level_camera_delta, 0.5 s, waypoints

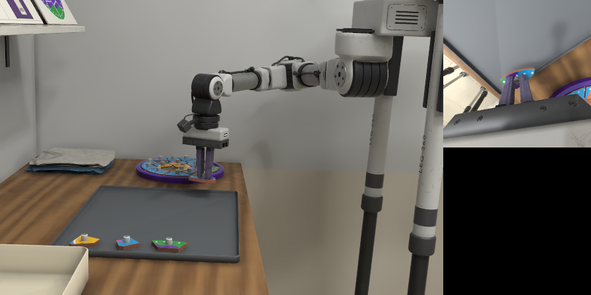R -30 373 1481, 0 100 -1, -90 0 43, 12. Base. Camera 1184, 1 20 98, 100 -4 0

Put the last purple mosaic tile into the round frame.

R490503646501408500488
